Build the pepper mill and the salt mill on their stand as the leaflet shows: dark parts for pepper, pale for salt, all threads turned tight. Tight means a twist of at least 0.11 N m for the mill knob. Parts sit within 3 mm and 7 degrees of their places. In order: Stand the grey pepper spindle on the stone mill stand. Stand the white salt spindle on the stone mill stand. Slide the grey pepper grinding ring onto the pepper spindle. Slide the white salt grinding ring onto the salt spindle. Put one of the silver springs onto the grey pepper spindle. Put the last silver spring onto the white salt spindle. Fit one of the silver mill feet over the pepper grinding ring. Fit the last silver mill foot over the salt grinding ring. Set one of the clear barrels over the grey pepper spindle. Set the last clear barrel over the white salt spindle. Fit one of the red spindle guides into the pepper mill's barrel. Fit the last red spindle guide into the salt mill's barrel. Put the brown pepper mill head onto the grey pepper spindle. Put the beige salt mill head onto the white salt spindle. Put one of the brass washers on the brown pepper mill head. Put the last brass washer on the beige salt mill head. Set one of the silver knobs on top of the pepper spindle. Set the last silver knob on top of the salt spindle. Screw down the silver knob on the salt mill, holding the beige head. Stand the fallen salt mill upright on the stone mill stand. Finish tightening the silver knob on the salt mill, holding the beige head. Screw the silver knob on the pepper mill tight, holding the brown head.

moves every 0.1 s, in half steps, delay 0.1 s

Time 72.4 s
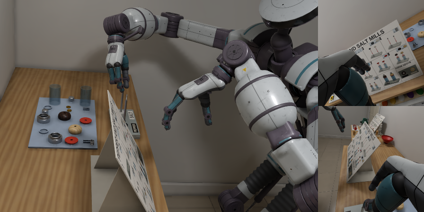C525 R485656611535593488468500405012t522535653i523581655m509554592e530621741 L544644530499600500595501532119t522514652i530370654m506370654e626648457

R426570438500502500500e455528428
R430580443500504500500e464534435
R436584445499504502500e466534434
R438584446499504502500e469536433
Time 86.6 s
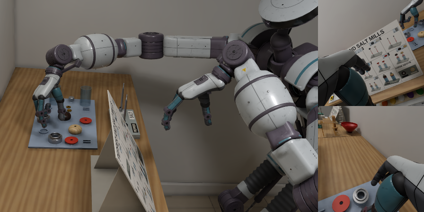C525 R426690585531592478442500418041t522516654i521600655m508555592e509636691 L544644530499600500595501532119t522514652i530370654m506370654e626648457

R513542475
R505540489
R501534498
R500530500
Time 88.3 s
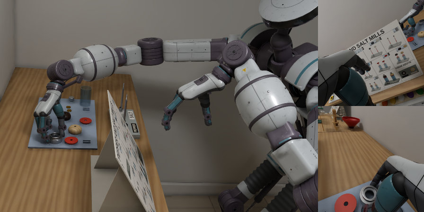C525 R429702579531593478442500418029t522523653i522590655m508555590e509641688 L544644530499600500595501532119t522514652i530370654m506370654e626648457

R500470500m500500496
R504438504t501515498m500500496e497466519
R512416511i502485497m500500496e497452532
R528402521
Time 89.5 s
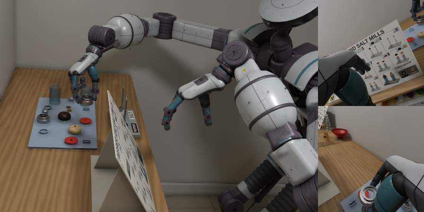C525 R455666599522593470421499439029t522524653i522591655m509556579e521620728 L544644530499600500595501532119t522514652i530370654m506370654e627648457

R592464566501538498500e562474585
R592466566501538498500e563484579
R590470566501536498500e562488572
R585480563501532498500e560494564
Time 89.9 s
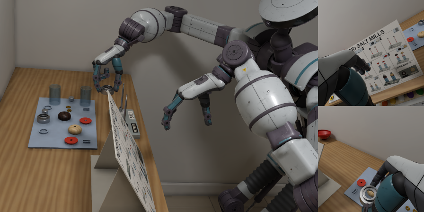C525 R471659610514593466409499459029t522524653i522591655m509556579e534615746 L544644530499600500595501532119t522514652i530370654m506370654e627648457

R575486556501526498500e556494557
R557504542501518498500
R536516527501512498500
R516518513
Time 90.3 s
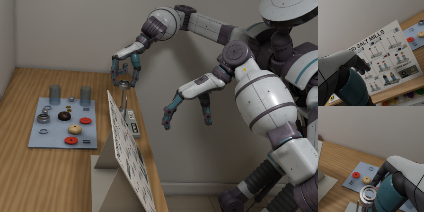C525 R487657622507593463402499478029t522524653i522591655m509556579e546614758 L544644530499600500595501532119t522514652i530370654m506370654e627647457

R503508504
hold
hold
hold
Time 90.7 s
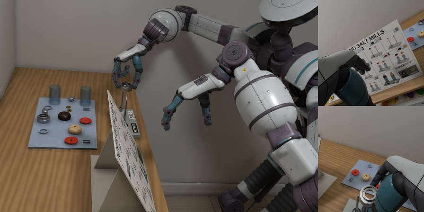C525 R488659623507593463402499480029t522524653i522591655m509556579e547615759 L543644530499600500595501532119t522514652i530370654m506370654e627647457

R502500492
R504500484
R505502473
R505502469
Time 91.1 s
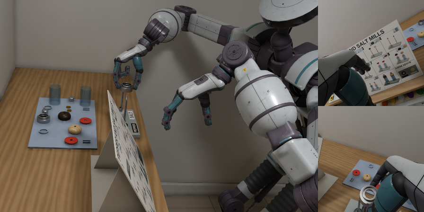C525 R489659621507593463402500480029t522524653i522591655m509556579e546615758 L544644530499600500595501532119t522514652i530370654m506370654e627647457

R506502470
R506500479
R504504488t502514497
R502506496
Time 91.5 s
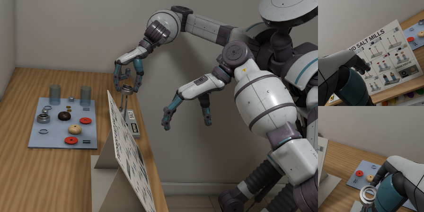C525 R490659616507593463402500480029t522524653i522591655m509556579e542615754 L543644530499600500595501532119t522514652i530370654m506370654e627647457

R500512500
R499514502
R500520500
R500524500e499500497
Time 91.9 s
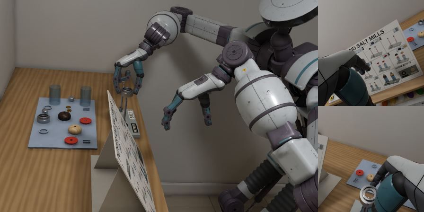C525 R490662616507593463402500480029t522524653i522590655m509556579e541616754 L544644530499600500595501532119t522514652i530370654m506370654e627647457

R500532500
R500538500
R500548500
R500560500
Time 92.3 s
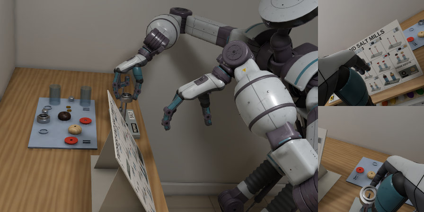C525 R490668616507593463402500480029t522524653i522590655m509556579e541617754 L544644530499600500595501532119t522514652i530370654m506370654e626648457

R500570500
R502576501
R502578501e499524497
R502578501e497520496
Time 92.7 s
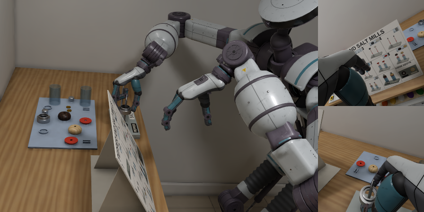C525 R490683616508593463402500480029t522524653i522590655m509556579e541622754 L544644530499600500595501532119t522514652i530370654m506370654e626648457

R500564500
R500552500
R500534500
R500524500
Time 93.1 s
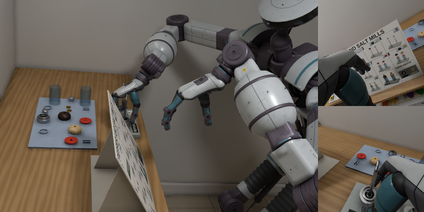C525 R490695616508593463402500480029t522524653i522590655m509556579e541626753 L543644530499600500595501532119t522514652i530370654m506370654e626648457

R500514500
R500510500
R500508500
R500506500
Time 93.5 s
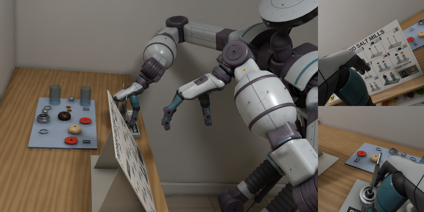C525 R490698616507593463402500480029t522524653i522590655m509556579e540628753 L544644530499600500595501532119t522514652i530370654m506370654e626648457

R500504500
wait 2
Rt501507499i501493499
Rt499500500i500499500
Rt500499500i500501500
Rt500499500
Rt500499500i500501500
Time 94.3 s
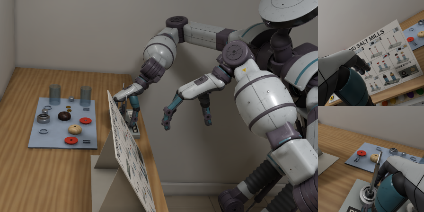C525 R490698616507593463402500480031t523522653i522592655m509556579e540628752 L544644530499600500595501532119t522514652i530370654m506370654e626648457

Rt500498500
Rt500494500i500505500m500500501
Rt499491500i499509499m500499506
Rt498490500i499509499m500500507
Rt498492501i500505500m500500507
Rt498494500i500500501m500500507
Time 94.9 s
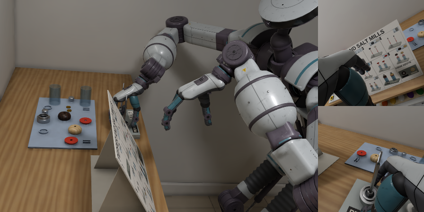C525 R490699616507593463402500480041t523516653i521601654m509555584e540628752 L544644530499600500595501532119t522514652i530370654m506370654e626648457

Rt498495500m500499506
R500490500t498497500i500498500m500499505
R500466500
R500432500t499502500e504474506
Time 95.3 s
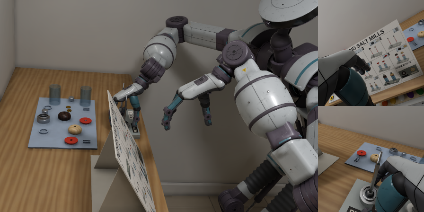C525 R490698616508593463402500480046t521511653i521601655m509554592e540628752 L544644530499600500595501532119t522514652i530370654m506370654e626648457

R502404501t501505500e504458506
R502386501
R500380500
R496382500
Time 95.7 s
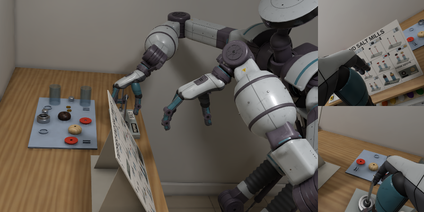C525 R490681616507593463402499480042t521514653i521600655m509554593e541621754 L544644530499600500595501532119t522514652i530370654m506370654e626648457

R487386500e498458499
R458412503501496498500e493464492
R420454507501492498500e486480484
R392498510501486498500e482500482
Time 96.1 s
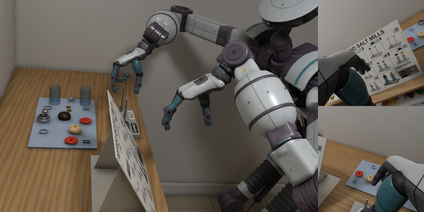C525 R487659616507593463402499479042t521515653i521600655m509554593e541614754 L544644530499600500595501532119t522514652i530370654m506370654e626648457

R380524511500480500500e480510481
R383538510497474501500e474514471
R387548510499470502500e470520467
R387550510499468502500e464522460
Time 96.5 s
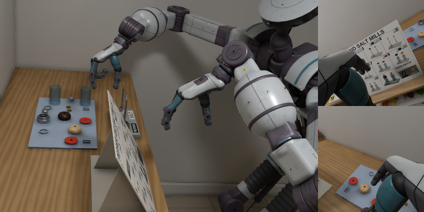C525 R468660618512593465405501469042t521515653i521600655m509554593e537615749 L543644530499600500595501532119t522514652i530370654m506370654e626648457

R387550510499466502500
R385552509499466502500
R385550509499466502500
R387550510499466502500
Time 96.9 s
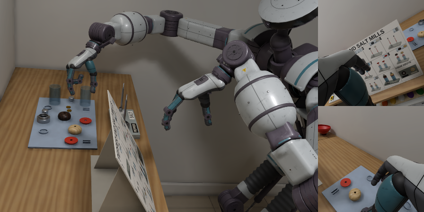C525 R443671620521593469416501445042t521515653i521600655m509554593e528620739 L544644530499600500595501532119t522514652i530370654m506370654e626648457

R387548510499466502500e441538394
R394546510501470503500
R405540506501476503500
R418540508502480501500
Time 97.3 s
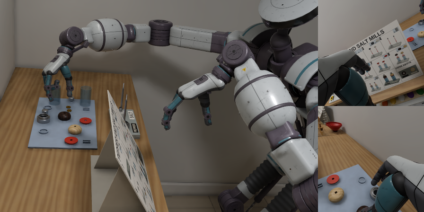C525 R421680622528592474432500427042t521515653i521600655m509554593e517628718 L543644530499600500595501532119t522514652i530370654m506370654e626648457

R428530506501486503500
R438526507503490504500
R462516505504494502500
R483506503
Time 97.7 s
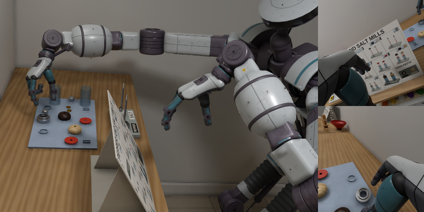C525 R408687623531592476440499420042t521515653i521600655m509554593e509632694 L543644530499600500595501532119t522514652i530370654m506370654e626648457

hold
hold
hold
hold
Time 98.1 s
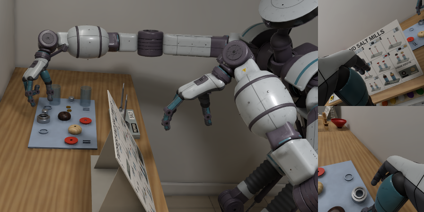C525 R404688624531592478441500419042t521515653i521600655m509554593e508632688 L544644530499600500595501532119t522514652i530370654m506370654e626648457

hold
R499500497
hold
hold
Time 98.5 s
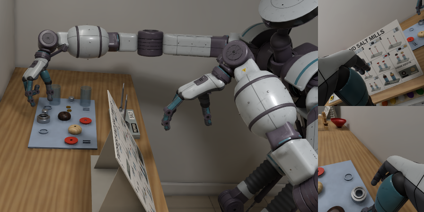C525 R404688624531593478441500419042t521515653i521600655m509554593e508632688 L543644530499600500595501532119t522514652i530370654m506370654e626648457

hold
R508508484
R516520463
R523534451e504516511
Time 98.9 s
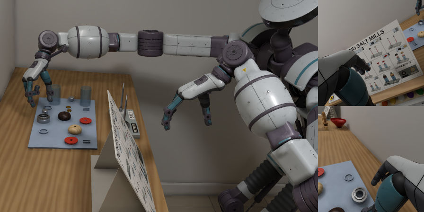C525 R405689622531593478441500419042t521515653i521600655m509554593e508632689 L544644530499600500595501532119t522514652i530370654m506370654e626648457

R521540454e504516506
R513542471
R505540487
R501538498
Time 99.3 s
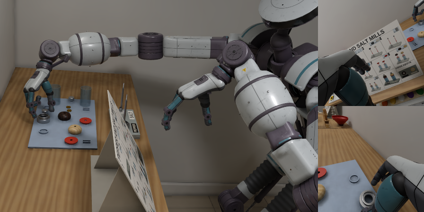C525 R408697614531593478441501419042t521515653i521600655m509554593e509636689 L544644530499600500595501532119t522514652i530370654m506370654e626648457

R500532500
R499518502
hold
hold
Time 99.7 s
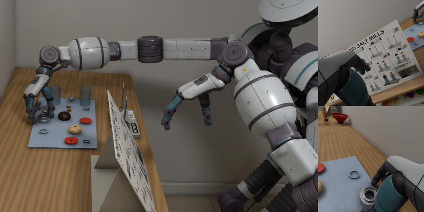C525 R408702614531593478441500419041t522515653i521600655m509554593e509639688 L544644530499600500595501532119t522514652i530370654m506370654e626648457

Rt500501500i500498500
Rt500505500i500495500
Rt500508500i501492500
Rt500511500i501490500
Rt499511500i501489500
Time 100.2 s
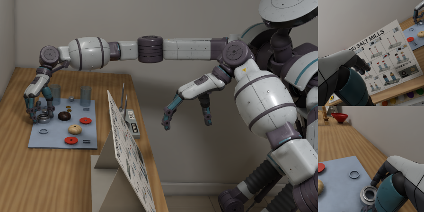C525 R408702614531593478441500419034t522520653i522594655m509554593e509639688 L544644530499600500595501532119t522514652i530370654m506370654e626648457

Rt499510500i500495500
Rt499502499i500496499m500500499
Rt500507498i501491498m500500496
R500500500t501511497i502485497
R500488500t501512498i502487498m500500496
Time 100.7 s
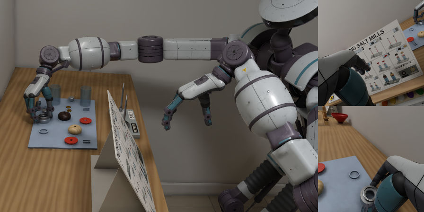C525 R408702614531593478441501419029t522523653i522591655m509554591e509639688 L544644530499600500595501532119t522514652i530370654m506370654e626648457

R502470501t501515498i502486498m500500496
R514442507m500500496
R532422516m500500496e510462577
R554414530499502502500t501514498m500500496e525458615
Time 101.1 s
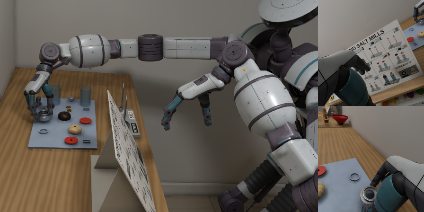C525 R409697614531593478441501419028t522524653i522590655m509554586e509637691 L543644530499600500595501532119t522514652i530370654m506370654e626648457

R574420540500506500500e538460633
R588434547498512499500i502485497m500500496e548470641
R595442548498514499500e559468637
R596448549498516499500e567466630
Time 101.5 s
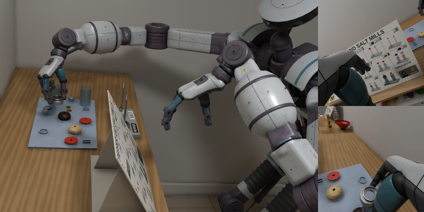C525 R422681621528593477438500422028t522524653i522590655m509554582e516629716 L544644530499600500595501532119t522514652i530370654m506370654e627648457

R598450549499518497500m500502498
R600454550499520497500
R599454552499520497500
R599454552499520497500
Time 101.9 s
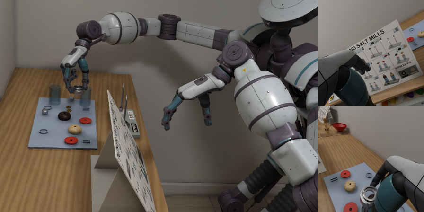C525 R441671631525593474428500430029t522523653i522590655m509556579e530623741 L544644530499600500595501532119t522514652i530370654m506370654e626648457

R600454550499520497500e582474586
R600456550498518499500e587474582
R598460549498518499500
R594470549499516497500
